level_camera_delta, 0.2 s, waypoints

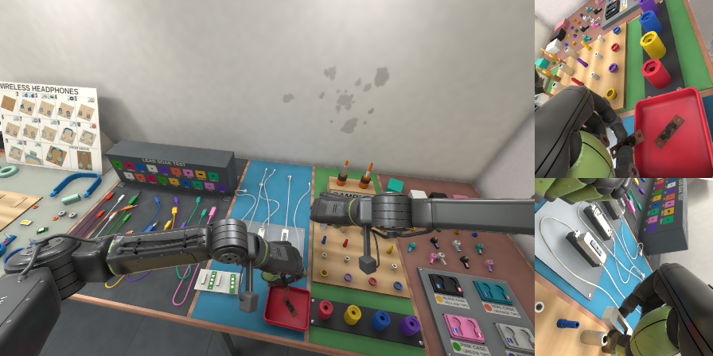R 153 497 380, 16 87 48, -95 -1 32, 6, tips 16 31 124, 16 60 125, 7 45 62, -10 43 56, -22 41 50. L 43 549 238, 3 100 1, -98 3 -20, 2, tips 18 -33 107, 19 -56 108, 6 -44 65, -10 -42 58, -22 -41 52. Base. Camera 586, 0 67 74, 100 0 0

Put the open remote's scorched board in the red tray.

R500500500500500500494t501507498i501491497m500500500r500500500l500500500 L515511466500488499498t500497498i500504497m500500500r500500500l501500500 B500500500
